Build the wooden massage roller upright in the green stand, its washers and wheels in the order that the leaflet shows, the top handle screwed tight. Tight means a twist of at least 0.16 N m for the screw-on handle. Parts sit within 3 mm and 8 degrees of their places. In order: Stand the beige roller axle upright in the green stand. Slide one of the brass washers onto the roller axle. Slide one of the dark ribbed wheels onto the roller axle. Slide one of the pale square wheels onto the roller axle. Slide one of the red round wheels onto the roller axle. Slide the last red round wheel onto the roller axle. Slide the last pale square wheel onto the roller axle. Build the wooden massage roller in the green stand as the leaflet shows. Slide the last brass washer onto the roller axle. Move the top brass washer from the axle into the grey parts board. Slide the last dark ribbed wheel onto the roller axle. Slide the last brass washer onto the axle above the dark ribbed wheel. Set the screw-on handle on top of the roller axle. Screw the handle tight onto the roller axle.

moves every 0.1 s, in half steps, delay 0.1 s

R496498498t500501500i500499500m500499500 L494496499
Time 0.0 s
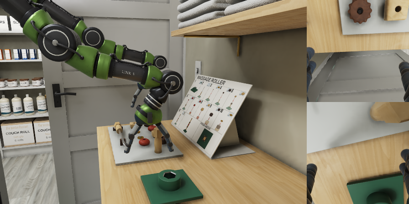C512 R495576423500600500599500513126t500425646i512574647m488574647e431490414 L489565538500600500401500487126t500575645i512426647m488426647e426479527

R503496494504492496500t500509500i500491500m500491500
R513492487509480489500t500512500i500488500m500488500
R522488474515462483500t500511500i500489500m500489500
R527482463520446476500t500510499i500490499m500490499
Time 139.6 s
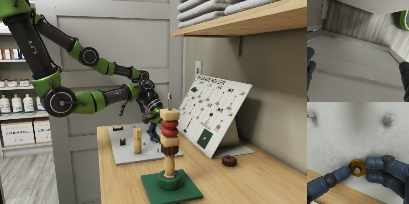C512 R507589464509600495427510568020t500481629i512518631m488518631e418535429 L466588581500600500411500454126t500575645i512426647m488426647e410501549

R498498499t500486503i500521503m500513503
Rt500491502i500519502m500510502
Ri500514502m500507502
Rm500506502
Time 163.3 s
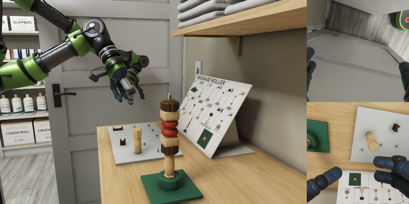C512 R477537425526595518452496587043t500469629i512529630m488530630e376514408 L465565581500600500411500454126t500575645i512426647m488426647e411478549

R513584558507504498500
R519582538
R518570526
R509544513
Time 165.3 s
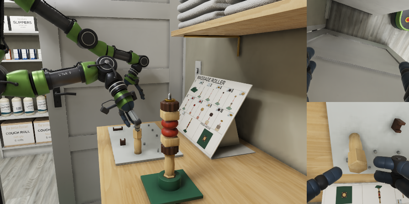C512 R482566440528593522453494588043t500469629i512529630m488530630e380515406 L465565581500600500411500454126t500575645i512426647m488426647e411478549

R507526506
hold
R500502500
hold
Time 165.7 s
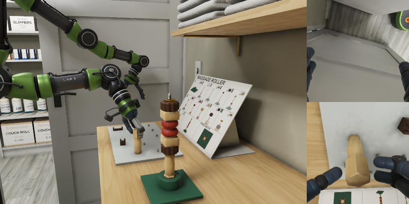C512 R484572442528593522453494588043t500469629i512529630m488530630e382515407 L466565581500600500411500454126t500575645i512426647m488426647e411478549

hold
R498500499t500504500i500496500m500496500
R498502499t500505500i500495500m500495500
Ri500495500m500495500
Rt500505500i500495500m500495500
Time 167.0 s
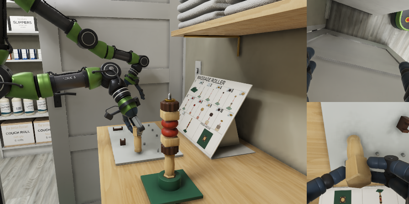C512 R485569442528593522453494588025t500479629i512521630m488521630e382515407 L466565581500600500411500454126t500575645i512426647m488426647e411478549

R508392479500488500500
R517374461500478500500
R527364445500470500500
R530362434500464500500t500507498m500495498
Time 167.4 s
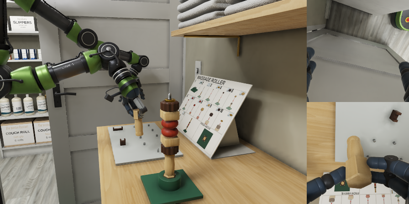C512 R486550438526593524446493584024t500479628i512520630m488520630e383516408 L465565581500600500411500454126t500575645i512426647m488426647e411478549

R534362428500462500500t500505498i500495498m500496498
R535362425500460500500
R535366425498460499500t500507497i500494498m500495498
R533370426498460499500t500506498i500495498
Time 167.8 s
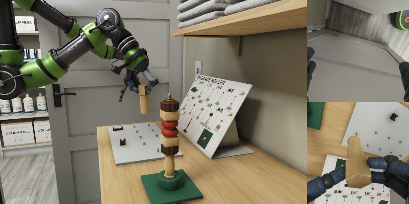C512 R493526426520593530428493569025t500479629i512520630m488520630e392517413 L465565581500600500411500454126t500575645i512426647m488426647e411478549

R533384424498462499500t500507497i500494498
R534400422500464500500
R537422417500464500500
R541440412500464500500t500505498i500495498m500496499
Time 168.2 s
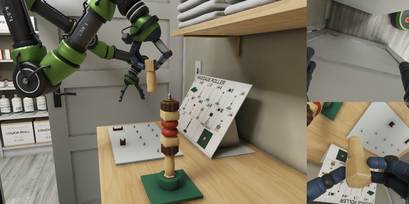C512 R499507413513593534414493551024t500479629i512520630m488520630e413515412 L466565581500600500411500454126t500575645i512426647m488426647e411478549

R544458406499466498500
R544474406499470498500t500506498
R537490417501474498500t500507497i500494498m500495498
R531498432500480500500t500508496m500494497
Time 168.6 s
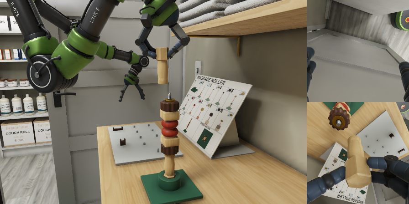C512 R507500397506593535406494533025t500479629i512520630m488520631e429510403 L466565581500600500411500454126t500575645i512426647m488426647e410479549

R518500457500488500500t500507497m500495498
Rt500505498i500495498m500496498
hold
hold
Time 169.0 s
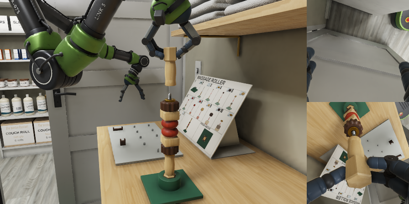C512 R510500389503593536404493526025t500479629i512520630m488520630e434507398 L466565580500600500411500454126t500575645i512426647m488426647e410479549

hold
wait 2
R495498503
hold
hold
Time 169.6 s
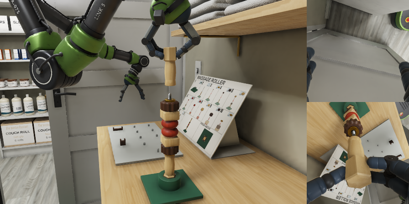C512 R510500390503593536404494526025t500479629i512520630m488520630e434507398 L466565581500600500411500454126t500575645i512426647m488426647e410479549

hold
hold
R498504501496504501500
R499512502491506504500
R499520502491508504500
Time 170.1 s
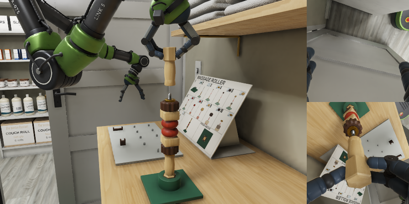C512 R510501390504593535404494527025t500479629i512520630m488520630e433507398 L466565581500600500411500454126t500575645i512426647m488426647e410478549

R499528502493506502500
R498532501
R498532501
R496522501
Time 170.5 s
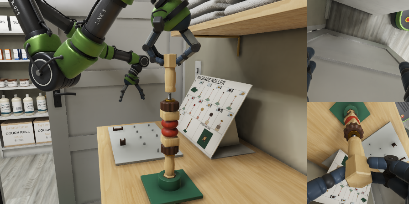C512 R510505390503595531405493530024t500479629i512520630m488519630e431509400 L466565581500600500411500454126t500575645i512426647m488426647e410479549

Rt500505498i500494498m500498500
Rt500506497i500493497
hold
Rt500507497i500492497m500498500
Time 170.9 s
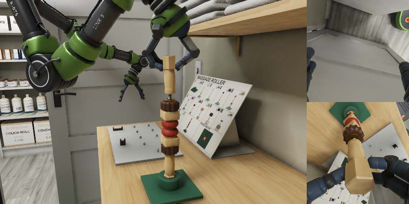C512 R510508390503595531405493530022t500480628i512520630m488517629e430509401 L465565581500600500411500454126t500575645i512426647m488426647e410478549

R498500499500502500500
R498500499500514500500
R498500499500530500500
R498500499500554500500
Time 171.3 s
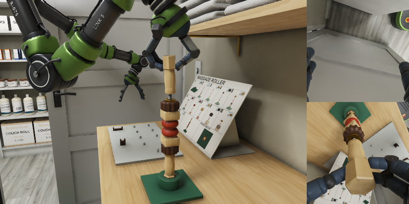C512 R510508390504595531406493535021t500481628i512521630m488516630e429510401 L466565581500600500411500454126t500575645i512426647m488426647e411478549

R498500499500576500500
R498500499500592500500
R498500499500598500500
R496498499498602499500
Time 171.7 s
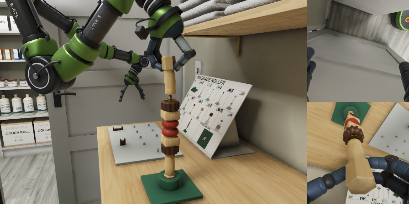C512 R511508390517595526431492572021t500480628i512521630m488517630e427511405 L466565581500600500411500454126t500575645i512426647m488426647e410478549

R496496499498600499500
R498496499498592499500
R498498499500576500500
R498498499500550500500
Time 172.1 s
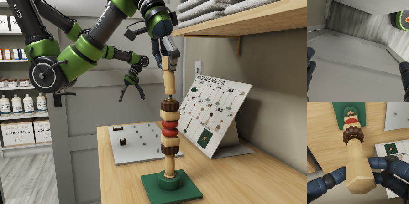C512 R511508389529595512482493598021t500481628i512521630m488517630e427511409 L466565581500600500411500454126t500575645i512426647m488426647e410478549

R498498499
hold
hold
hold
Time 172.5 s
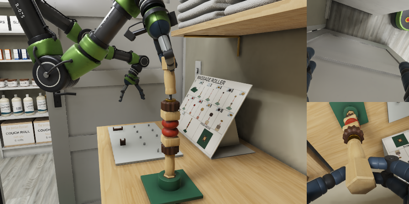C512 R511508389530595507498493600021t500481628i512521630m488517630e429511410 L466565581500600500411500454126t500575645i512426647m488426647e410479549

R498500501501492498500t500503499i500495498m500499499
R498502501503484497500t500501500i500499500m500499500
R496504501503480495500t500499500i500501500m500502500
R496506499506474491500t500497500i500503500m500503500
R496512499512452487500t500496500i500504500m500505500
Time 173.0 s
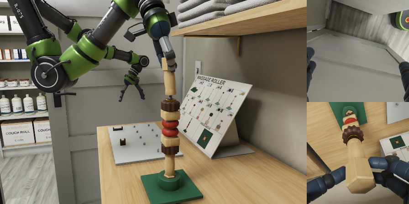C512 R511509389531595511491492599023t500479629i512522631m488517630e427511409 L466565581500600500411500454126t500575645i512426647m488426647e410479549

R496516499518428480500t500493500i500506500m500509500
R494522498525410478500i500504500
R496522499529404477500i500502500
R496524499532402480500t500499501
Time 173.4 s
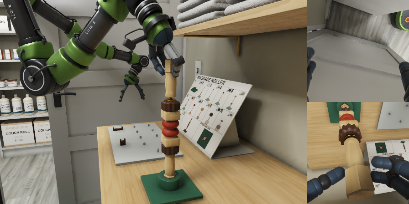C512 R511512390531590531454485588036t500473629i512527631m488525630e421513406 L466565581500600500411500454126t500575645i512426647m488426647e410479549

R499522498535402485500
R499522498536402489500
R499520498535408493500
R497514497526434495500
